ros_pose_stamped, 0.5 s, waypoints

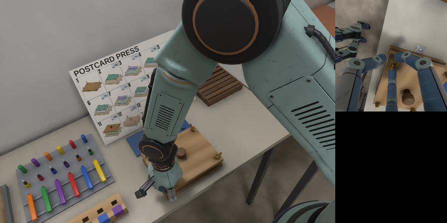R 319 248 851, 0 0 -100, 99 -11 0, 23, tips 0 -19 147, 17 5 147, -17 13 148. Base. Camera 0 334 1559, 63 -22 -75, -42 -90 -8
pose: {position: {x: 0.3189, y: 0.2478, z: 0.8507}, orientation: {x: 0.746, y: 0.666, z: -0.002, w: 0.000}}
gripper: {position: 0.0230}
thumb: {thumb_x: 0.0000, thumb_y: -0.0187, thumb_z: 0.1469}
index: {index_x: 0.0173, index_y: 0.0052, index_z: 0.1465}
middle: {middle_x: -0.0173, middle_y: 0.0131, middle_z: 0.1475}
base: {forward: 0.0000, left: 0.0000, turn_left: 0.000}

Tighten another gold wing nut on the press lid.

pose: {position: {x: 0.3231, y: 0.2535, z: 0.8505}, orientation: {x: 0.961, y: 0.277, z: -0.002, w: 0.000}}
gripper: {position: 0.0083}
thumb: {thumb_x: 0.0000, thumb_y: -0.0186, thumb_z: 0.1469}
index: {index_x: 0.0155, index_y: 0.0139, index_z: 0.1470}
middle: {middle_x: -0.0136, middle_y: 0.0026, middle_z: 0.1435}
base: {forward: 0.0001, left: 0.0000, turn_left: 0.000}
